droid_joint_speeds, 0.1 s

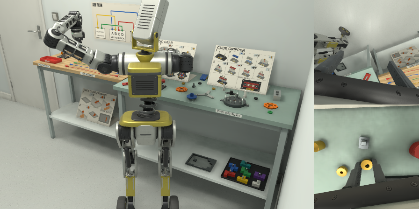R joints 82 -5 -91 36 -95 83 60, 570 -1 14, 0 0 -100, -32 -95 0, 27. L joints 22 122 -1 106 -54 102 -52, 285 425 317, 0 0 -100, 91 41 0, 110. Torso joints 398. Base. Camera -1481 -48 778, 90 -1 -43, -1 -100 0

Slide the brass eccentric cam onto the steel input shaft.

[0.29, 0.20, 0.09, 0.41, 0.10, 0.28, 0.18, 0.82, 0.03, 0.00, -0.01, 0.01, 0.00, 0.00, 0.01, 0.00, 0.001, 0.000, 0.000, 0.00]
